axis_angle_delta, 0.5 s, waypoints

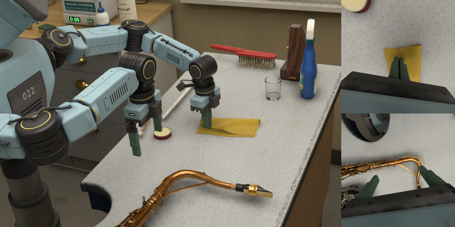R 416 66 214, 0 0 -100, 0 100 0, 110. L 410 463 21, 1 0 -100, 19 98 0, 2. Camera 1034 -916 962, -42 76 -51, 90 43 -10

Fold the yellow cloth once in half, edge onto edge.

right position: 0.0 0.0 0.0
left position: 0.0 -0.1 0.0; rotation: -0.04 -0.02 -1.00 0.3; gripper: 4.0
